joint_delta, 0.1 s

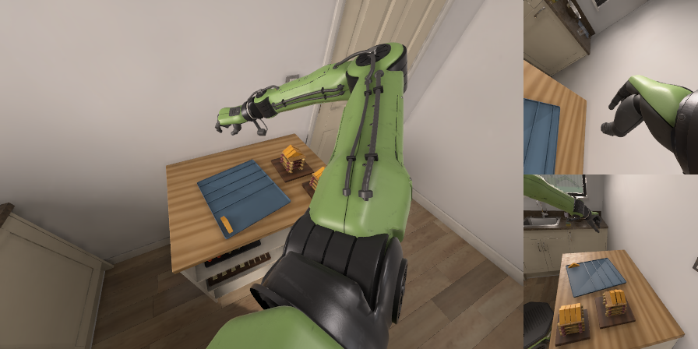R joints -26 112 95 10 72, 573 -449 355, 50 -18 -85, 71 64 28, 19, tips 15 23 124, 15 70 126, 7 43 74, -10 40 66. Torso joints 856. Base. Head -52 46. Camera 99 -64 732, 43 -55 -72, -79 -61 0

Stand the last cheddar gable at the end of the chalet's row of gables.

R488547525555511500t500500500i500500500m500500499r500500500 B500500500
